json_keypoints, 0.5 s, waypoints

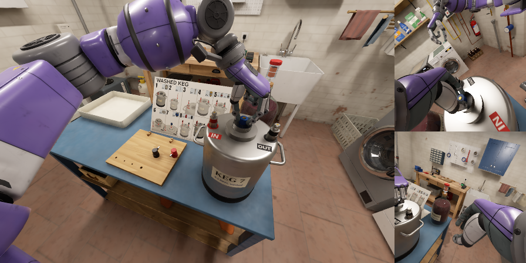R 436 -314 392, 17 32 -93, 97 10 21, 20, tips 15 29 125, 24 64 125, 6 64 125, -10 40 66. L 484 -1 313, 1 -1 -100, 6 100 -1, 15, tips 16 -33 125, 23 -62 125, 6 -63 125, -10 -43 56. Base. Head 18 43. Camera 176 27 524, 70 23 -68, 32 -95 0
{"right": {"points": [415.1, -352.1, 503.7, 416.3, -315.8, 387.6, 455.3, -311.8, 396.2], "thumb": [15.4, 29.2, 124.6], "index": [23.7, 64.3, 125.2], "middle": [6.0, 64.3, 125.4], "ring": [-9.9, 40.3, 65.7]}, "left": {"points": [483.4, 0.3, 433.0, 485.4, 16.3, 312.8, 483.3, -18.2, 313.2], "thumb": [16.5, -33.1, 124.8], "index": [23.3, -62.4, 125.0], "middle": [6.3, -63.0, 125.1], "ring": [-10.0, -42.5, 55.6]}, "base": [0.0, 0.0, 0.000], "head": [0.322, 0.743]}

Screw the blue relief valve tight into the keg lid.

{"right": {"points": [414.7, -352.6, 503.7, 416.0, -316.2, 387.6, 454.8, -312.3, 396.2], "thumb": [15.4, 29.0, 124.6], "index": [23.5, 64.7, 125.5], "middle": [6.0, 64.2, 125.4], "ring": [-9.9, 40.3, 65.8]}, "left": {"points": [482.6, -1.8, 433.1, 485.8, 17.3, 312.9, 481.0, -23.3, 313.3], "thumb": [15.4, -30.7, 124.1], "index": [23.3, -65.3, 124.9], "middle": [6.3, -66.8, 124.9], "ring": [-10.0, -42.2, 55.9]}, "base": [-0.2, -0.1, 0.000]}
